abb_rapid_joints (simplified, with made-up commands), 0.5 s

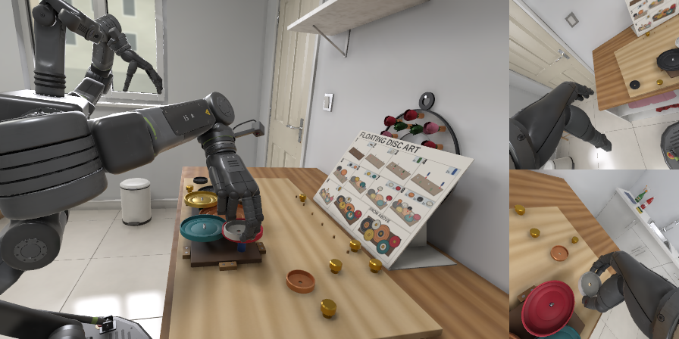R joints 144 80 -126 123 69 -115 117, 363 -463 125, 0 0 -100, 10 -100 0, 49, tips 15 13 124, 24 77 125, 6 78 125, -10 42 56, -22 41 51. L joints 149 65 -74 124 -67 110 -115, 279 248 348, 0 0 -100, -100 0 0, 96, tips 15 12 123, 21 -106 124, 4 -106 125, -13 -107 122, -28 -104 102. Torso joints 219. Base. Camera 158 -883 372, 46 84 -27, 89 -46 7
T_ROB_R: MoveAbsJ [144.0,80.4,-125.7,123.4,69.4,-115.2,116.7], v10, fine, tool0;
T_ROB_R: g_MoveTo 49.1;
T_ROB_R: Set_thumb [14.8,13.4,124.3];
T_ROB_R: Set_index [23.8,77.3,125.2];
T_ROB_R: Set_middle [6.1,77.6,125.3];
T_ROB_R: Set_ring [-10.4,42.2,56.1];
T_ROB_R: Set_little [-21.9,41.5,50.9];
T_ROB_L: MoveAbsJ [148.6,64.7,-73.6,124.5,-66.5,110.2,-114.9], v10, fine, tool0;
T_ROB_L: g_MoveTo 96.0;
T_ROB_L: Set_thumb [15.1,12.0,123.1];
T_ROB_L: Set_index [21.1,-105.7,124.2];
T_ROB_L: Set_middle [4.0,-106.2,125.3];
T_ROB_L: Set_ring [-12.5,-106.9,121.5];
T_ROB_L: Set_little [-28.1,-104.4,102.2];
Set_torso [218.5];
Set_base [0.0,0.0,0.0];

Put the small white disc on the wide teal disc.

T_ROB_R: MoveAbsJ [142.2,63.6,-125.9,133.3,87.5,-113.1,144.8], v300, fine, tool0;
T_ROB_R: g_MoveTo 34.2;
T_ROB_R: Set_thumb [15.9,27.6,122.6];
T_ROB_R: Set_index [22.9,69.5,124.2];
T_ROB_R: Set_middle [6.1,70.2,122.9];
T_ROB_R: Set_ring [-10.6,42.5,55.8];
T_ROB_R: Set_little [-21.4,41.0,51.7];
T_ROB_L: MoveAbsJ [148.6,64.6,-73.5,124.4,-66.5,110.2,-114.9], v10, fine, tool0;
